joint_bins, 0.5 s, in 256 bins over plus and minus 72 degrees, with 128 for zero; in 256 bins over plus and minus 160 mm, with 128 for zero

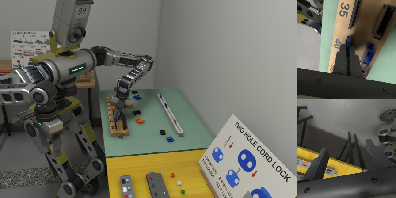R joints 138 77 -125 104 -78 99 -56, 380 -410 222, 0 0 -100, -98 17 0, 70. L joints 74 52 -92 135 -97 76 35, 259 119 46, -15 -21 -97, 71 66 -25, 3. Torso joints 332. Base. Camera 995 -866 790, -43 78 -45, 86 51 7

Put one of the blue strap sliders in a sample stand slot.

128 128 128 128 128 128 128 162 134 109 119 133 111 145 156 0 127 128 128 128
